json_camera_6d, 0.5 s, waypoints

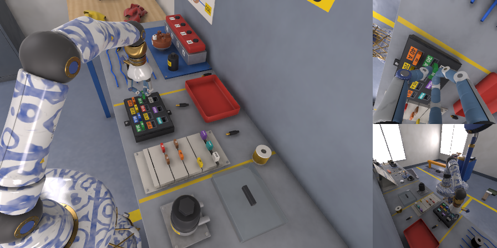R -172 -126 865, -2 62 78, 93 -28 25, 2, tips 0 -13 144, 5 5 144, -4 5 145. Camera 677, 5 -63 -77
{"arm": {"position": [-0.172, -0.126, 0.865], "rotation": [-0.372, -0.731, 0.572, 0.928, -0.278, 0.249], "gripper": 0.002, "thumb": [0.000, -0.013, 0.144], "index": [0.005, 0.005, 0.144], "middle": [-0.004, 0.005, 0.145]}}

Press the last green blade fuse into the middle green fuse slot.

{"arm": {"position": [-0.171, -0.122, 0.871], "rotation": [-0.364, -0.734, 0.573, 0.931, -0.272, 0.244], "gripper": 0.056, "thumb": [0.000, 0.027, 0.111], "index": [-0.035, -0.021, 0.089], "middle": [0.035, -0.021, 0.087]}}
